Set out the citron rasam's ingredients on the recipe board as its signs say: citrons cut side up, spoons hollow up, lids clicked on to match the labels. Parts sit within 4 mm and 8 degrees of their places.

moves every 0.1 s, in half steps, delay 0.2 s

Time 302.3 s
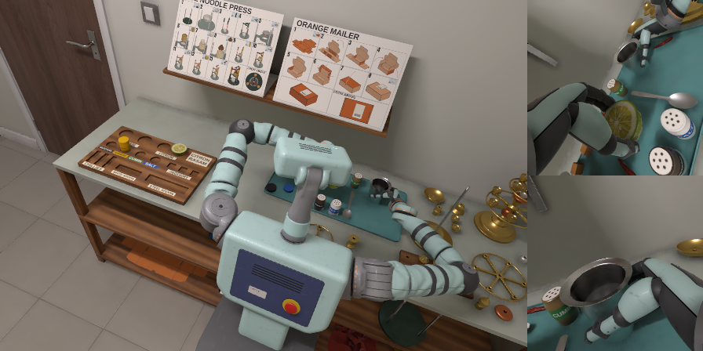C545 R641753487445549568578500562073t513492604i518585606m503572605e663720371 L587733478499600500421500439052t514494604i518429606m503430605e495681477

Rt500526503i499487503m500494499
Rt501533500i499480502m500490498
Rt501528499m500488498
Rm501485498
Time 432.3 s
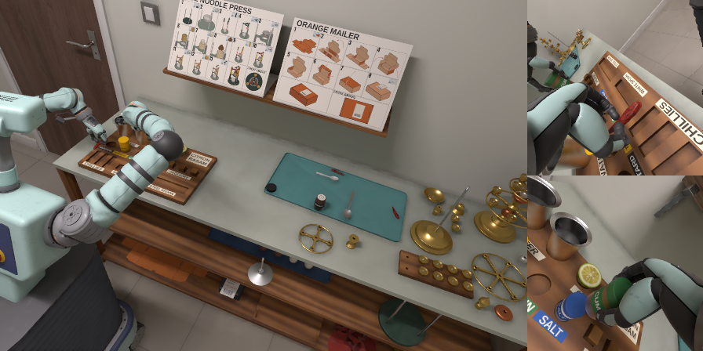C545 R408729522500600500532500595032t513516604i518561605m504561605e442668438 L353740519500600500407500537001t515472590i516453592m505463555e264709507

hold
hold
L487510502
L472522504
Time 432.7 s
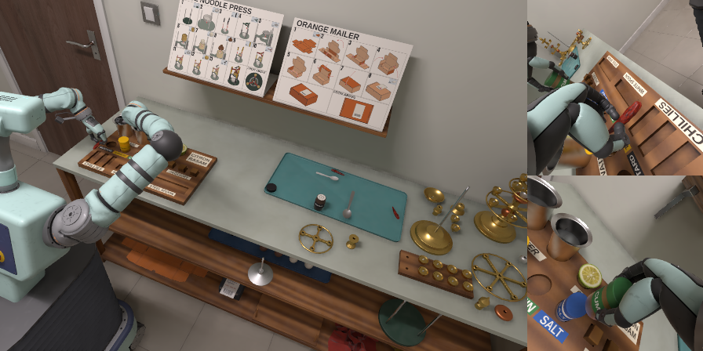C545 R408729522500600500532500595032t513516605i517561606m504561605e442668438 L353741520500600500407500537001t515472590i516453592m505463555e264709507

L456536510
L448544512
L454540511
L467528508
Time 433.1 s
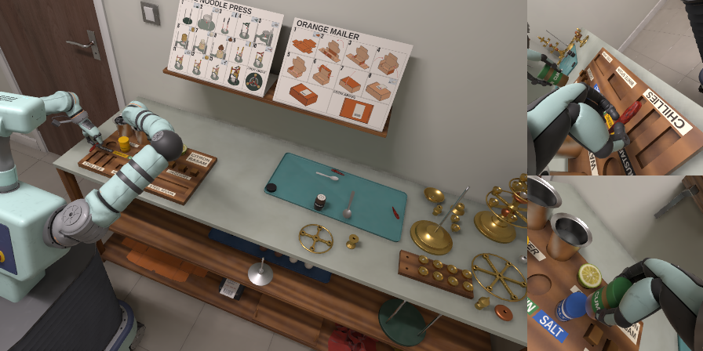C545 R408729522500600500532500595032t513516605i517561606m504561605e442668438 L343749522501600500407501537001t515472590i516453592m505463555e257713505

L483514504
hold
hold
hold
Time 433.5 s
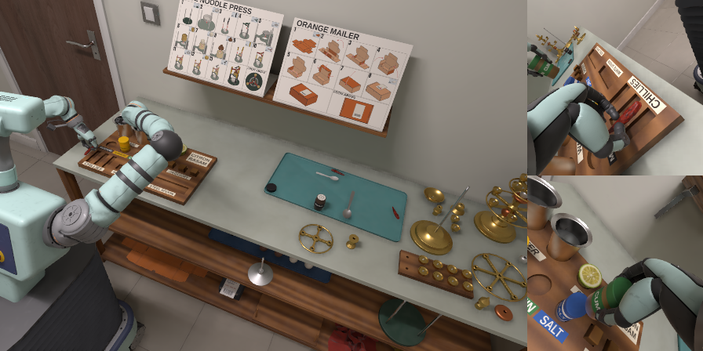C545 R408729522500600500532500595032t513516605i517561606m504561605e442668438 L340753523500600500407500537001t515472590i516453592m505463555e254715503

hold
hold
L501496497
Rt500517496i500489497 L502496496
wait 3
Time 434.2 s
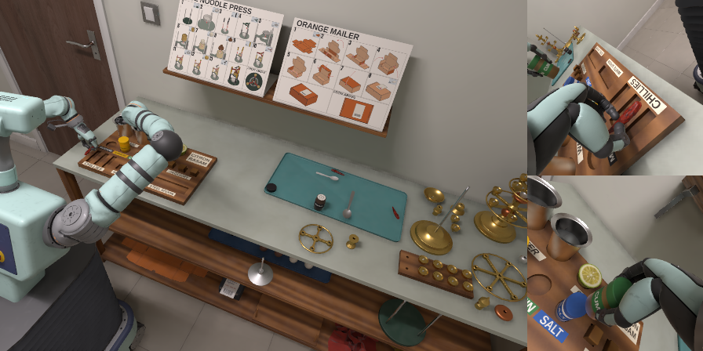C545 R408729522500600500532500595032t513516604i517561605m504561605e442668438 L340753523500600500407500537001t515472590i516453592m505463555e254715503

L499514498500502500500
L500532500500504500500
L502532499
L502524499
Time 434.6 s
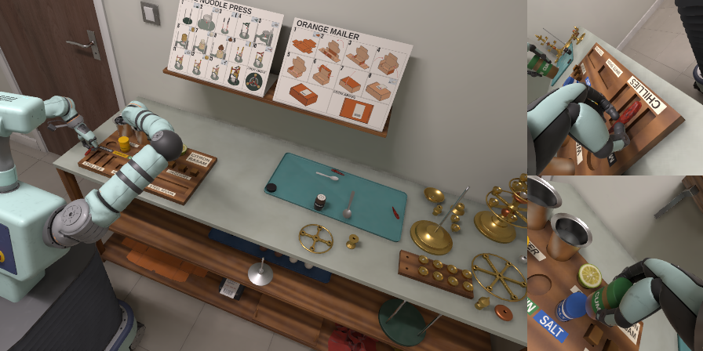C545 R408729522500600500532500595032t512516604i517561605m504561605e442668438 L340755523500600500407500538001t515472590i516453592m505463555e254717503

L501518497501500502500
L498514497
L499506498
hold
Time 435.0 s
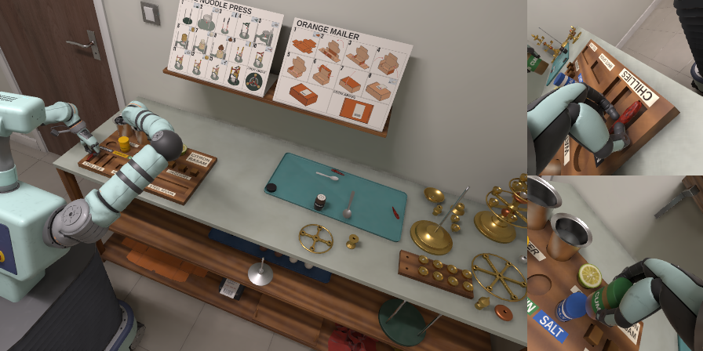C545 R408729522500600500532500595032t512516604i517561605m504561605e442668438 L340761523500600500408500539001t515472590i516453592m505463555e255720503

hold
hold
R477498505500508500500 Lt500498499i500503498
R455500515500516500500 Lt499500500i500501500
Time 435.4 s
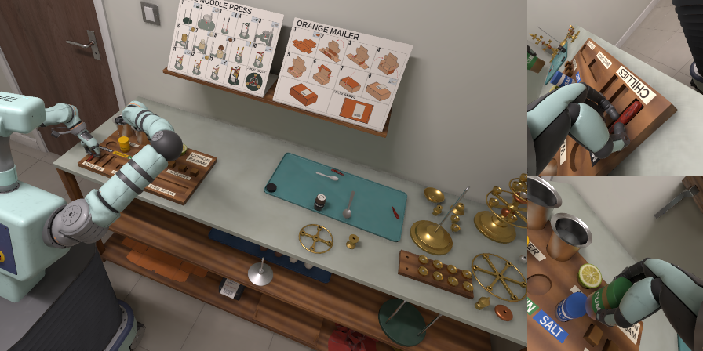C545 R407729522500600500533500595032t512516604i517561605m504561605e442668438 L340762523499600500408499539002t515472590i516453592m505463555e255720503

R434506524500524500500 L499498498t500501500i500499500
R425516528503530501500 Lt500502500i500498500
R430536524503534501500 Lt501503500i500496500
R444554520500534500500 L501492497t500505500i499491500m500501504
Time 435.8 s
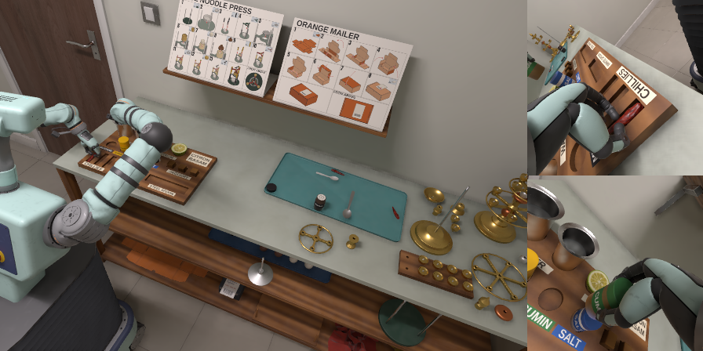C545 R395732527500600500548500588032t512516604i517561605m504561605e429667449 L340762523499600500408499539003t514473590i516453592m505463555e255720503

R468558509500526500500 L503474501500498500500t500503500i499493500m500500505
R488548500503518501500 L504454507500492500500t500501500m500500506
R501526497503510501500 L510440519500480500500m500500504
R501506497 L516436532500470500500m500500503
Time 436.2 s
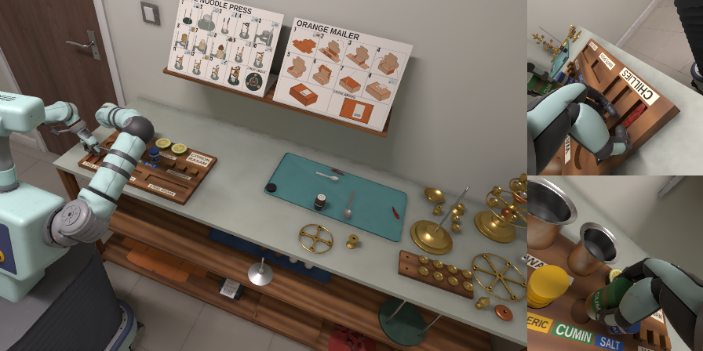C545 R387745530500600500566500575032t512516604i517561605m504561605e416672457 L341756525499600500406500534010t515477590i515445592m505463560e255718503

L517438537502464499500
L515440538502462499500t500501500i500499499
L516440539501464497500
L517442537500464500500
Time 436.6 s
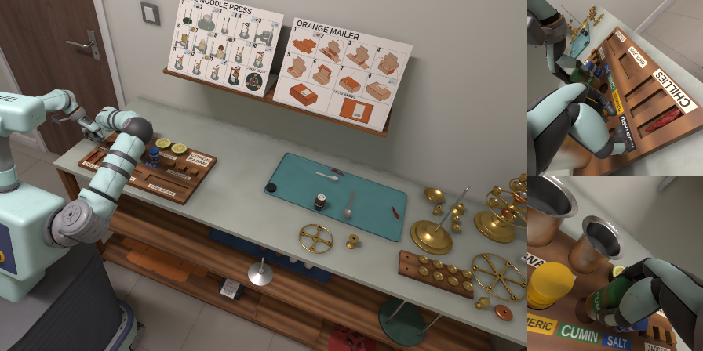C545 R387745530500600500566500575032t512516604i517561605m504561605e416672458 L344744533500600500401500511010t515477590i515445592m505463562e257710505

L516448532500470500500
L514458525502478499500
L508474512502488499500
hold
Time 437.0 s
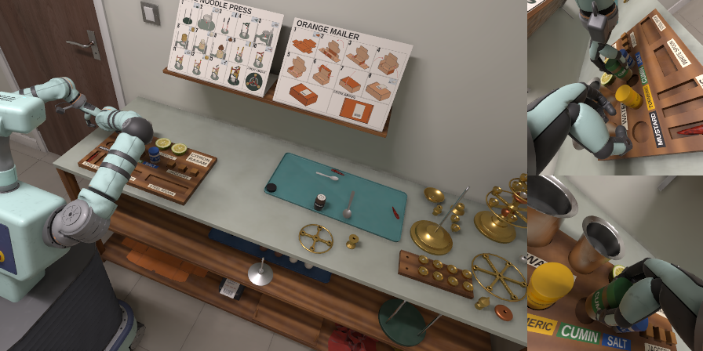C545 R387745530500600500566500575032t512516604i517561605m504561605e416672458 L347734540500600500401500489011t515477590i515444591m505463562e261704506

hold
hold
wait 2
R504496495
hold
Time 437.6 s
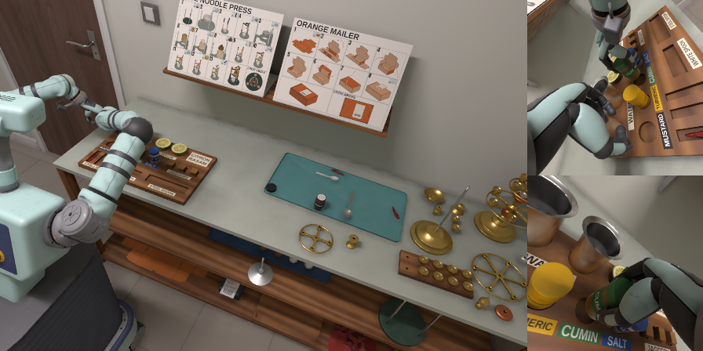C545 R387745530500600500566500575032t512516604i517561605m504561605e416672458 L347733541501600500401501487011t515477590i515444591m505463562e261703506

hold
hold
R499516498
R498534497
R501532497
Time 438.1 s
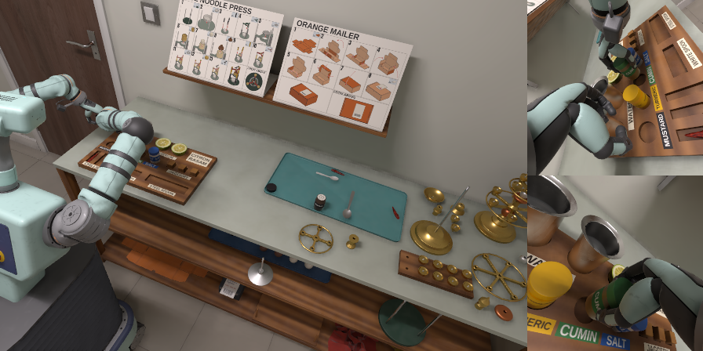C545 R387745530500600500566500575032t512516604i517561605m504561605e416673458 L347733541501600500401501487011t515477590i515444591m505463562e261703506

R501522497500500500500
R501518497 L501496497
R501514497
R501506497
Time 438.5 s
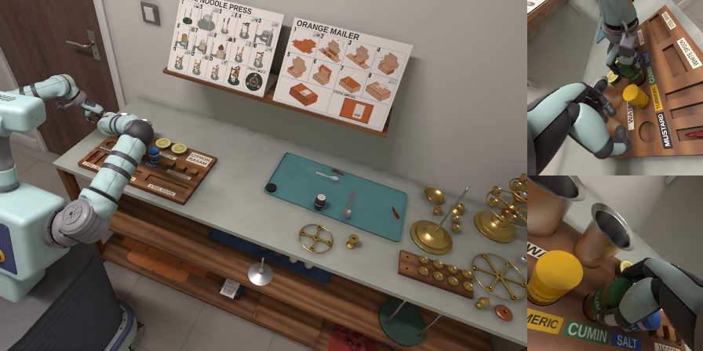C545 R387753530500600500566500575032t512516604i517561605m504561605e415677460 L347733541501600500401501487011t515477590i515444591m505463562e261703506

R501500497
hold
hold
Rt501512498i500492499m500495499
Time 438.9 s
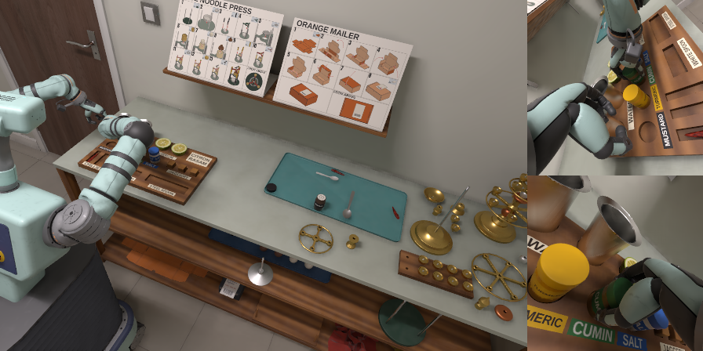C545 R387755530500600500566500575032t512516604i517561605m504561605e415678460 L347733541501600500401501487011t515477590i515444591m505463562e261703506

Rt500504500i500497500m500498500
Rt500499500i500501500m500501500
Rt500499500i500501500m500501500
Rt500499500i500502500m500502500
Rt500498500i500502500m500503500
